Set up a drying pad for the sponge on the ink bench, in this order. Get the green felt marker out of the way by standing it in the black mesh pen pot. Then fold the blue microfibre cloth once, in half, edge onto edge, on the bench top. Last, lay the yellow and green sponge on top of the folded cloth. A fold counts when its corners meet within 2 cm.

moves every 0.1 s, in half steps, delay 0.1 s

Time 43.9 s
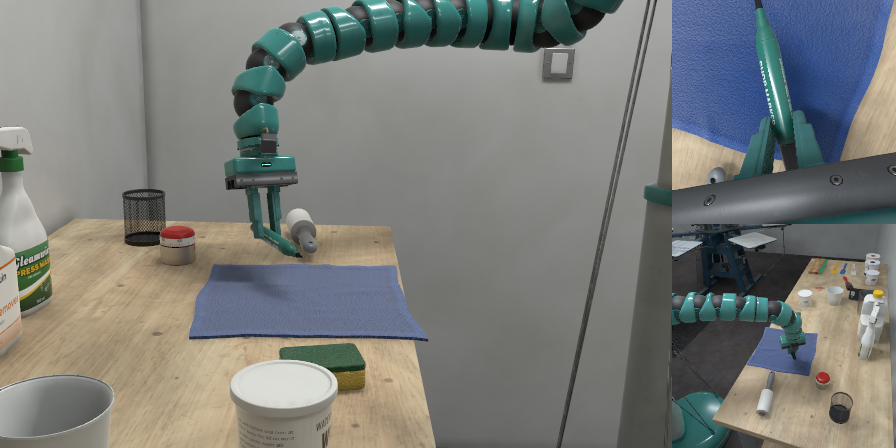C514 R469572544509596475417494445020e509486584

R425438564517466539500e503460517
R425442564518466542500e512486526
R424444565518466542500
R424446565518464542500
R422446564518464544500
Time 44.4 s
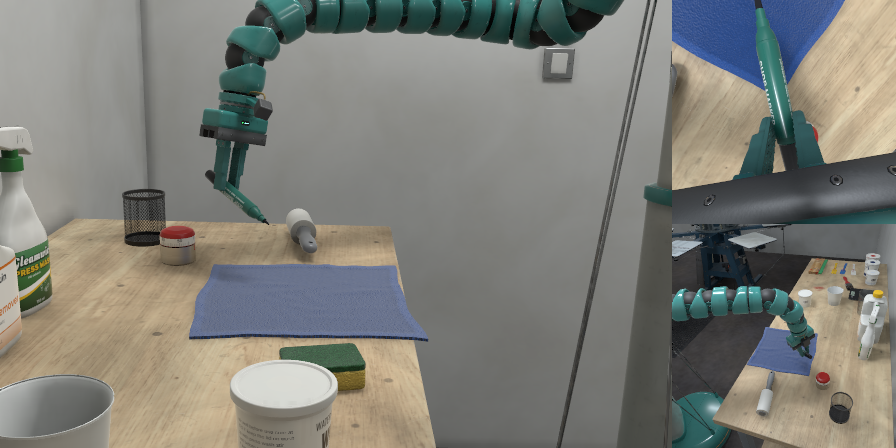C514 R448557560480597488443478421020e511478590

R419448567518464546500
R420452568518464544500
R420456568520462545500
R419458567519462547500
R417460566519462547500
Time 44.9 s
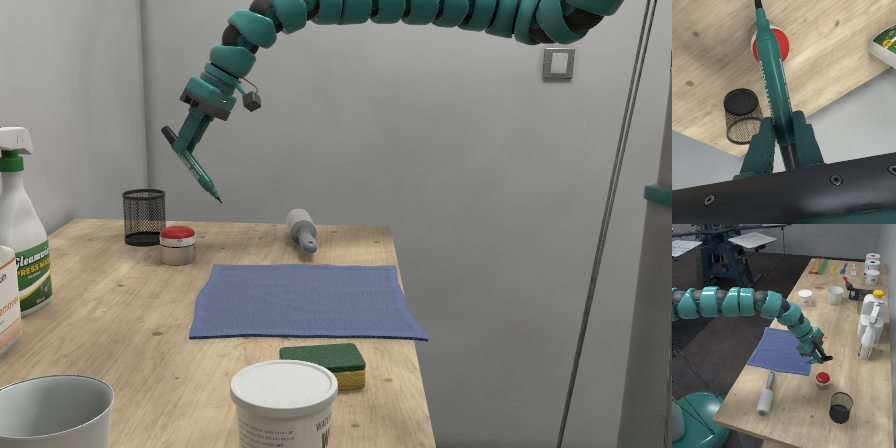C514 R426544577446584490483478404020e513477601

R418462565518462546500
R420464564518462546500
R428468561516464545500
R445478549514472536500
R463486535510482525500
